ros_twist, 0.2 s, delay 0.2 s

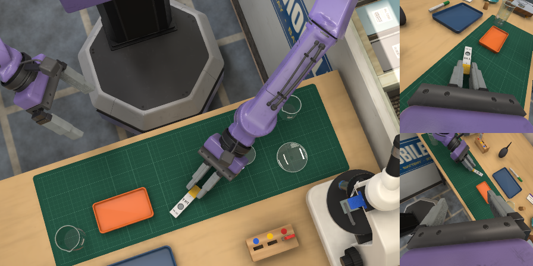R 393 -184 1020, 47 50 -73, 87 -41 27, 94. L 582 -12 822, 41 -75 -52, -88 -48 1, 19. Camera 738 -53 1999, -23 7 -97, 32 95 -1

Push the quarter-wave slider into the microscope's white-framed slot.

right_twist: {linear: {x: 0.000, y: 0.000, z: 0.000}, angular: {x: 0.00, y: 0.00, z: 0.00}}
right_gripper: {position: 0.094}
left_twist: {linear: {x: 0.002, y: 0.005, z: 0.104}, angular: {x: 0.00, y: 0.00, z: 0.00}}
left_gripper: {position: 0.000}
